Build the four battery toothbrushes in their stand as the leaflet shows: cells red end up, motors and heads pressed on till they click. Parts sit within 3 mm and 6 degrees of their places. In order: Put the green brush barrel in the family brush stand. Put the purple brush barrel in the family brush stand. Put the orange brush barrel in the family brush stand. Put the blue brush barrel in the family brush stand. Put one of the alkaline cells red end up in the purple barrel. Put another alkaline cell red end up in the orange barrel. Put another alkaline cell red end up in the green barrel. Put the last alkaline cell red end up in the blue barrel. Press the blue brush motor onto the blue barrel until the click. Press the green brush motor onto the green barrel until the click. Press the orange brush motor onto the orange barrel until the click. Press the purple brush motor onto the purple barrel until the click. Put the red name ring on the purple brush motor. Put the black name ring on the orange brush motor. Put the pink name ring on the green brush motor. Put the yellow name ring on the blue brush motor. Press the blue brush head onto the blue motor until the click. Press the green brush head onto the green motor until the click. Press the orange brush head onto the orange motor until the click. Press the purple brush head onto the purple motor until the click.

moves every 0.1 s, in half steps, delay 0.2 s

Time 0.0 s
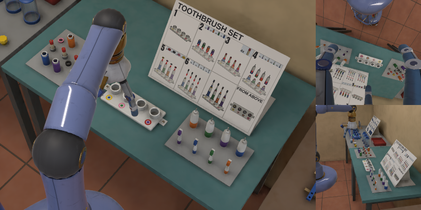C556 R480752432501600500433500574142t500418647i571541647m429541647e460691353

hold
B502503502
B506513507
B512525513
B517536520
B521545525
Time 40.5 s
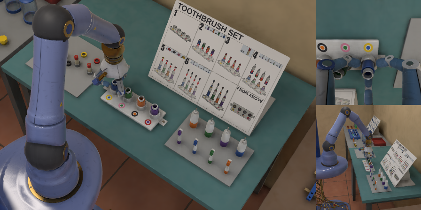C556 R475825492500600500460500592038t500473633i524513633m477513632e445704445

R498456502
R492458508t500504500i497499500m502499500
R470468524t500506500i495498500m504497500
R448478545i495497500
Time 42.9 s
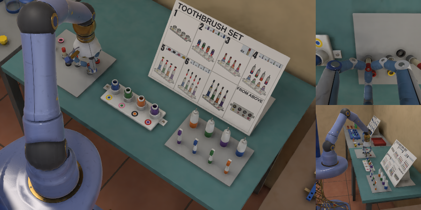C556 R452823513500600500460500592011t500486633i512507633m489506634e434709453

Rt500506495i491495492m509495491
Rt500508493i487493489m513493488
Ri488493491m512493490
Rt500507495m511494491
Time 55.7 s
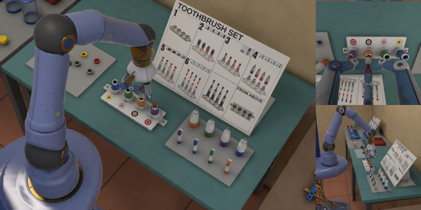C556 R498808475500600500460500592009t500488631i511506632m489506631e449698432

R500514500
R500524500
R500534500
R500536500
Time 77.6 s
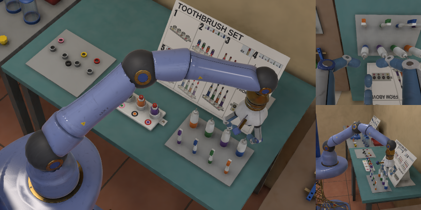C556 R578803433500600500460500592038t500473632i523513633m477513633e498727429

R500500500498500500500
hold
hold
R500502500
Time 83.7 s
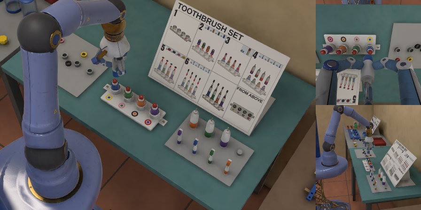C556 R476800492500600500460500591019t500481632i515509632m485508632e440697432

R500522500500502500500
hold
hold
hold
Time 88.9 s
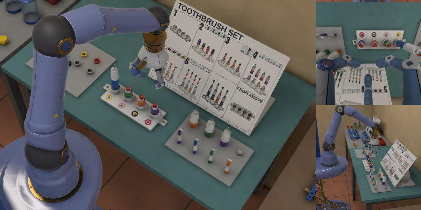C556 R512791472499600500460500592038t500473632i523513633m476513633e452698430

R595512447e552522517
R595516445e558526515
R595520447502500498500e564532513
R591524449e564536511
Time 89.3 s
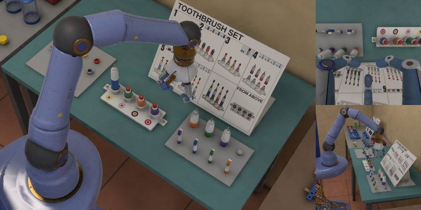C556 R532793461499600499460500592038t500473632i523513633m476513633e464703435

R580532455
R564538463
R536538480
R514534494
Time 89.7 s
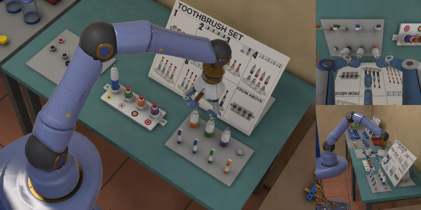C556 R551799450499600500460500592038t500473632i523513633m476513633e477711436

R502520500
hold
hold
hold
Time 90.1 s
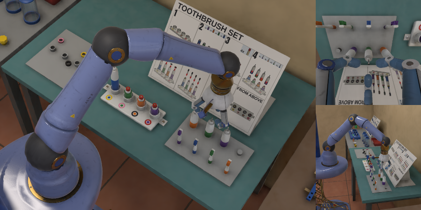C556 R554805449500600500460500592038t500473632i523513633m476513633e480713437

R498516502
R498536502
R500560502
R500572500t500504500i498499500m503499500
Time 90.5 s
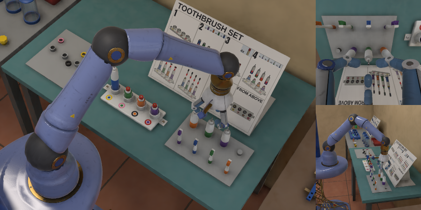C556 R554808449500600500460500592038t500473632i523513633m476513633e480714438

R500566500t500506500i496497500m505498500
R498546500
R498524500t500504500i496498500m505497500
Ri495498500m505497499
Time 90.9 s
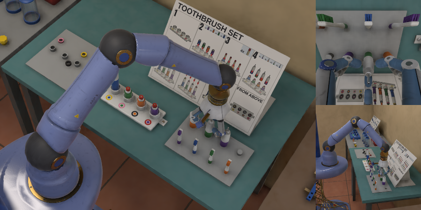C556 R554821449500600500460500592031t500477632i521512633m479512633e485718440

Rt500503500i495498500m505497499
Rt500503500i496497500m505497500
R500500500t500499500i500499500m500499500
Rt500505496i492495494m508495494
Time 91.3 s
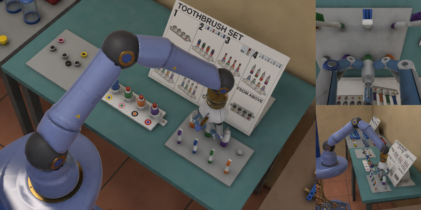C556 R554823449500600500460500592022t500480633i516509633m484509633e485719440

Rt500511492i484491487m516491487
Rt500516489i479489482m520489482
Rt500515490i480489484m520489483
R500498500
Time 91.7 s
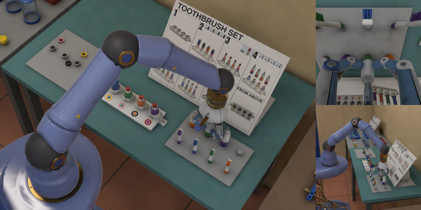C556 R554823449500600500460500592019t500481632i515508632m485508632e485719440

R500490500
R500480500
R500468500
R500462500
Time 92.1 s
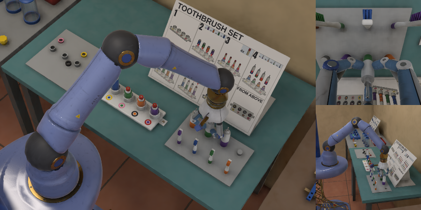C556 R554822449500600500460500592019t500481632i515509632m485508632e484718439

R500474500
hold
hold
hold
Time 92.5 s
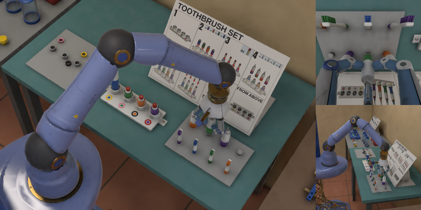C556 R554816449500600500460500592019t500481632i515509632m485508632e483716438

hold
R500482500e492496504
R500462500
R500440500
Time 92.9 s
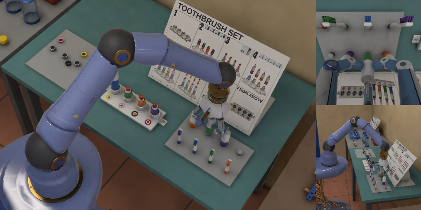C556 R554815449500600500460500592019t500481632i515509632m485508632e482716439

R500426500
R496434502
R490450506
R468462518
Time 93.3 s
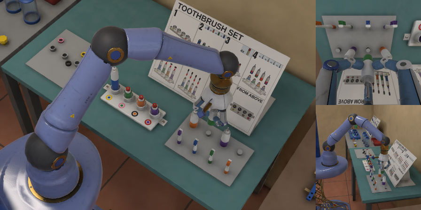C556 R553801449500600500460500592019t500481632i515509632m485508632e478711436

R442472531
R422478541
R412482545
R408488547e436472495
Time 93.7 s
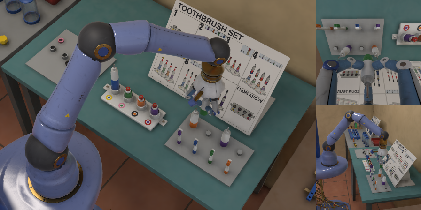C556 R542795455501600500460500592019t500481632i515509632m485508632e469705435

R405492551
R405494551
R407496549
R407500549
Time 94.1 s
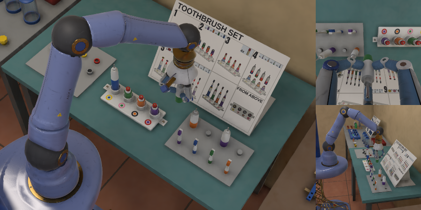C556 R523793465501600500460500592019t500481632i515509632m485508632e455699432

R407502549
R406504547498500502500
R408508547
R416514545
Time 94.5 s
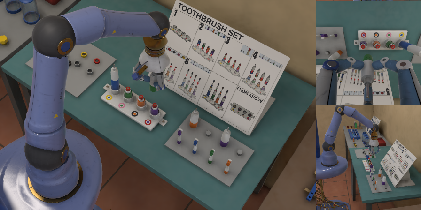C556 R503794476501600500460500592019t500481632i515509632m485508632e447696428

R430518537
R454526522
R476530512
R492536504
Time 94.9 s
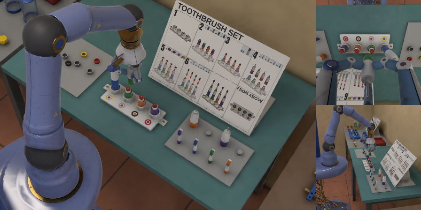C556 R488798483501600499460501592019t500481632i515509632m485508632e443696429

R498536500
R502522500
hold
R500500498
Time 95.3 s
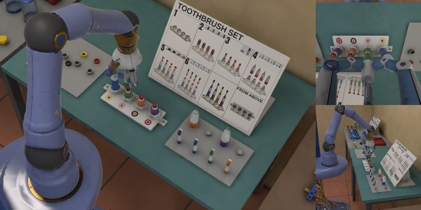C556 R487805484500600499460500592019t500481632i515509632m485508632e444697432

hold
hold
R500506498
R498514498
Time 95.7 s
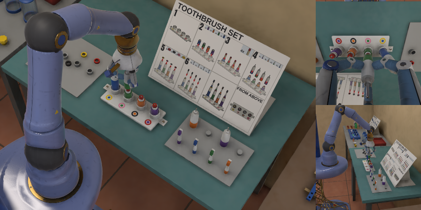C556 R487805484500600500460500592019t500481632i515509632m485508632e444697432

R500518498
R500514500
R500512500
R500510500
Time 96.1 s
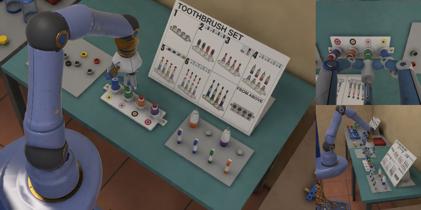C556 R487808484500600500460500592019t500481632i515509632m485508632e444698434

R500512500
R500512500
R500514498
R500512498
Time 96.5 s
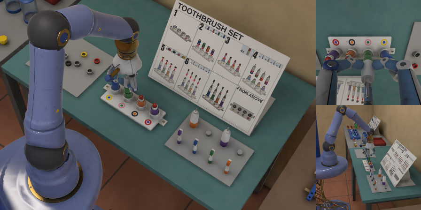C556 R487810484500600500460500592019t500481632i515509632m485508632e445699435

R500512500
R500512500
hold
R500510500
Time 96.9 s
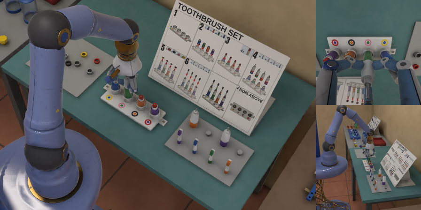C556 R487811484500600500460500592019t500481631i515509631m485508631e445699436

R500500500
R500490498
R500490498
hold
hold
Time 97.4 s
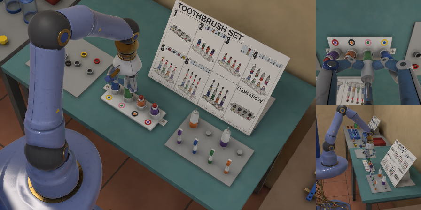C556 R487810484500600500460500592019t500481632i515509632m485508632e445698435

R500498500
Rt500511493i485491489m516491488
R500502500t500504498i494497497m506497497
R500504500t500499500i500501500m499500500e494502508
Ri501501500m499501500
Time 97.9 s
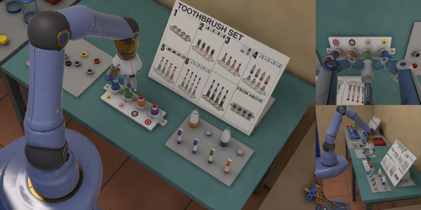C556 R487810484500600500460500592019t500481632i515509632m485508632e445698435

Rt500498500i502501500m498501500
Rt500498500i502501500
Rt500494500i505503500m495503500
Rt500494500i506503500m494504500
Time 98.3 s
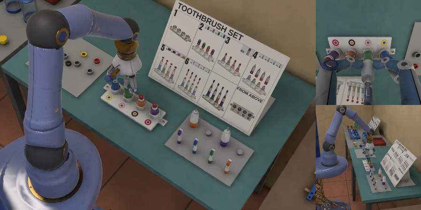C556 R487810484500600500460500592023t500479632i516510632m483509632e444698435

Ri505503500
Rm497502500
R500498500i502501500
R500484500
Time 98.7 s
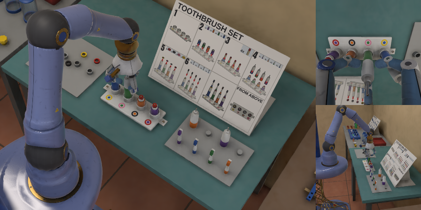C556 R487810484500600500460500592036t500473632i522513632m478513632e444698435

R500466500
R500442500
R500428500
R504438498
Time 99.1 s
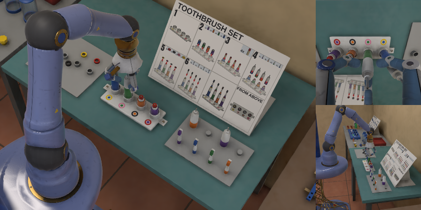C556 R487805483500600500460500592038t500473632i523514632m477513632e443697431

R514458496
R538472484
R562480471
R580488461
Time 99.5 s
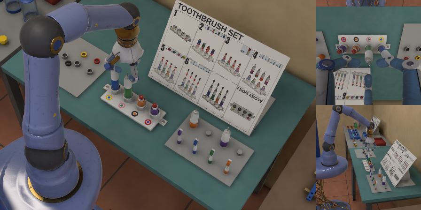C556 R489793483500600500460500592038t500473632i523514632m477513632e443695426

R592494457
R596502455
R596506455
R594510455
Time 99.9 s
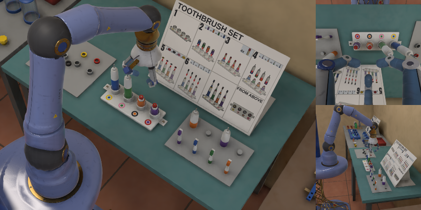C556 R506791474500600500460500592038t500473632i523514632m477513632e449697429

R594514455e546524528
R594522455e550528529
R590528459e556530525
R576536463e554530517
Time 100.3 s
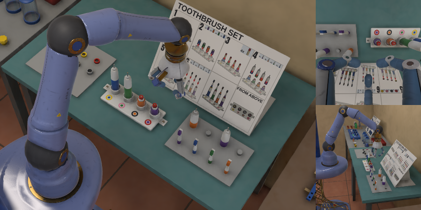C556 R526794465499600499460500592038t500473632i523514632m477513632e460702435

R556542471e544528514
R530540486502500498500e528520512
R512534496
R502520498
